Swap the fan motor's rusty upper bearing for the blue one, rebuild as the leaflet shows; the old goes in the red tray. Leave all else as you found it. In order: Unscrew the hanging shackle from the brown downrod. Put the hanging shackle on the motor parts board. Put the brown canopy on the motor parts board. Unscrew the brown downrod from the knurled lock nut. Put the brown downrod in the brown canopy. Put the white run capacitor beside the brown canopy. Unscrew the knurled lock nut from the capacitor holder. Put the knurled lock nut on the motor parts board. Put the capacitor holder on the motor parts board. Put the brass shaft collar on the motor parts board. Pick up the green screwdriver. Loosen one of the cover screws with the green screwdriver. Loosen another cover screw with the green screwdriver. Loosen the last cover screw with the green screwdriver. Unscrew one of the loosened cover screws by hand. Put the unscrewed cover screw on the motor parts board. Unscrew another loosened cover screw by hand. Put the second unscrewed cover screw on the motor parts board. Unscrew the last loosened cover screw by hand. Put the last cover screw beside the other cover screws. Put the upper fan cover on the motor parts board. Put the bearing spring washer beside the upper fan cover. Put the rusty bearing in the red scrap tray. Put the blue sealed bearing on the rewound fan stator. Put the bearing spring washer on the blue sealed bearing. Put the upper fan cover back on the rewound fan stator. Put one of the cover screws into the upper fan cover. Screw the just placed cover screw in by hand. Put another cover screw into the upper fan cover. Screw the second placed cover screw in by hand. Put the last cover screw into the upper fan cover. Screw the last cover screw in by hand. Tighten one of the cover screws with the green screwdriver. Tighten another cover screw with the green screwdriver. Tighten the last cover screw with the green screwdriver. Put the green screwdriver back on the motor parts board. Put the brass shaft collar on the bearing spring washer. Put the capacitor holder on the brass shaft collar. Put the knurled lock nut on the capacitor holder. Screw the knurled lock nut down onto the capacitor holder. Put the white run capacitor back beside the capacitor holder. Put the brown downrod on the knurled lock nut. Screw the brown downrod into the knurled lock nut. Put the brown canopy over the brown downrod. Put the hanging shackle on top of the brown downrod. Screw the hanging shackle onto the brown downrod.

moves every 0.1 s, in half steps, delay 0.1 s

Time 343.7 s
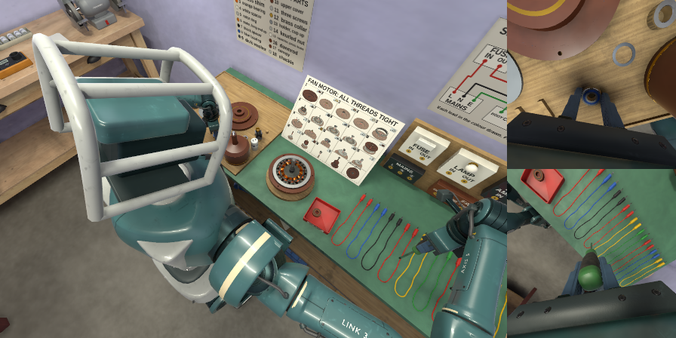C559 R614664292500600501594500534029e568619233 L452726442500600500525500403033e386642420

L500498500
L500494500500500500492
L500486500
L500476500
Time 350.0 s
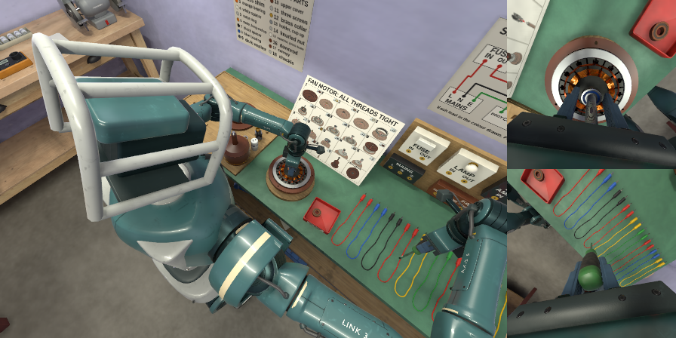C559 R614664292500600501594500534029e568619233 L537704380500600500466500406043e468645408

L500422500
L500416500
L500434500
L496448505498502501503
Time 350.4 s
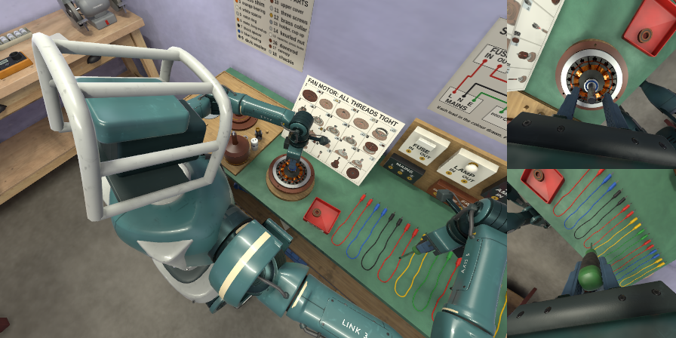C559 R614664292500600501594499534029e568619233 L537688380500600500466500406043e468638410

L486450512498506501500
L468460529501508502495
L447476549500510500500
L430490564500510500500
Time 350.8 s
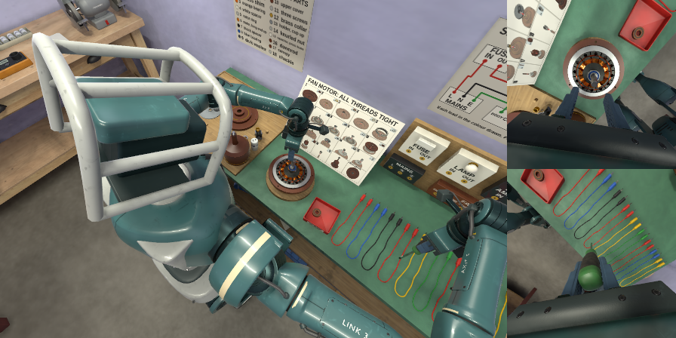C559 R614664292500600501594500534029e568619233 L530680386500600500460500408041e462634416

L422498571500510500500
L419500573500510500500
L420502572499510503500
L420500572499510503500
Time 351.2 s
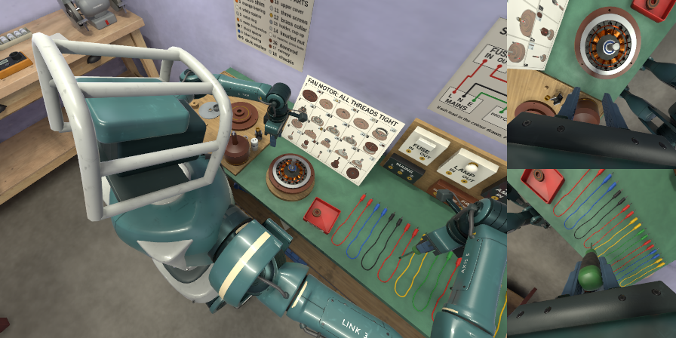C559 R614664292500600501594500534029e568619233 L515680400501600500454500411041e442634425

L421500573500510500500
L421500573500510500500
L419500574501510502500
L420500572501510502500
